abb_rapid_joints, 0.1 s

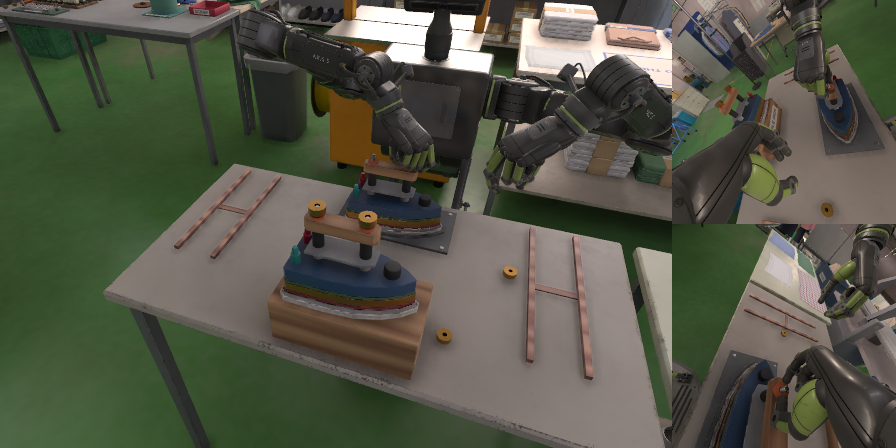R joints 126 30 -102 114 115 -50 12, 362 21 158, -4 -3 -100, 34 94 -4, 10, tips 17 27 106, 19 60 108, 6 45 65, -10 42 57, -22 41 52. L joints 105 57 -71 94 118 -86 -20, 447 217 222, -4 -2 -100, -40 92 0, 29, tips 15 -25 124, 23 -68 125, 6 -69 126, -10 -40 66, -21 -39 59. Torso joints 236. Base. Camera 1165 142 667, -72 -26 -64, -34 94 0
T_ROB_R: MoveAbsJ [125.9,29.9,-102.3,113.9,115.5,-50.0,11.8], vmax, fine, tool0;
T_ROB_R: g_MoveTo 10.1;
T_ROB_R: Set_thumb [16.7,27.4,106.3];
T_ROB_R: Set_index [18.5,60.4,108.1];
T_ROB_R: Set_middle [6.3,44.7,64.7];
T_ROB_R: Set_ring [-9.7,42.4,57.5];
T_ROB_R: Set_little [-21.8,41.2,52.0];
T_ROB_L: MoveAbsJ [104.6,56.6,-71.4,93.5,118.2,-86.3,-20.1], vmax, fine, tool0;
T_ROB_L: g_MoveTo 28.8;
T_ROB_L: Set_thumb [15.0,-25.0,123.8];
T_ROB_L: Set_index [23.5,-68.4,125.0];
T_ROB_L: Set_middle [6.5,-69.3,125.5];
T_ROB_L: Set_ring [-9.7,-40.4,65.8];
T_ROB_L: Set_little [-21.1,-39.1,59.3];
Set_torso [235.6];
Set_base [0.0,0.0,0.0];

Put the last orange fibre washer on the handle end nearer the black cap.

T_ROB_R: MoveAbsJ [126.0,29.9,-102.3,113.9,115.5,-49.9,11.9], vmax, fine, tool0;
T_ROB_R: g_MoveTo 6.6;
T_ROB_R: Set_thumb [17.0,29.1,104.9];
T_ROB_R: Set_index [18.8,57.3,106.7];
T_ROB_R: Set_middle [6.3,44.7,64.6];
T_ROB_R: Set_ring [-9.8,42.6,57.4];
T_ROB_R: Set_little [-21.3,40.8,52.0];
T_ROB_L: g_MoveTo 28.7;
T_ROB_L: Set_thumb [15.2,-24.7,123.9];
T_ROB_L: Set_middle [6.5,-69.2,125.6];
T_ROB_L: Set_ring [-9.8,-40.4,65.9];
T_ROB_L: Set_little [-20.9,-39.7,58.6];
Set_base [-0.2,-0.2,0.0];
